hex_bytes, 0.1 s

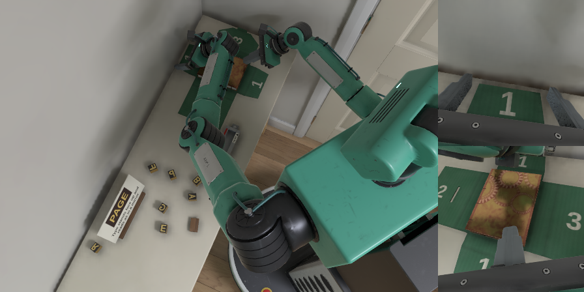R 96 1358 741, -71 70 -3, -3 1 100, 0. L -118 1388 786, -65 70 28, 40 0 92, 110. Base. Camera 1419, 0 95 30, 100 0 0

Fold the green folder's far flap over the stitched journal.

800800800800800800FFF7D280C83C800800800000800800800
